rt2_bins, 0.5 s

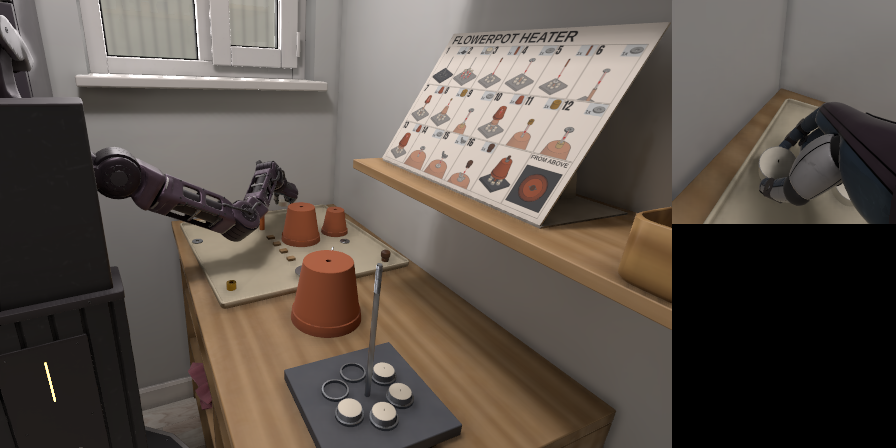R 391 -695 850, 55 -3 -84, -3 -100 1, 21, tips 13 16 105, 13 61 105, 5 37 53, -8 34 48, -18 33 44. Base. Camera -887 -108 1319, 79 -50 -37, -52 -85 5

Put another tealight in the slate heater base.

0 116 148 137 128 129 125 237 128 128 128 128 128 128 128 128 128 128 128 128 128 128 128 128 128 128
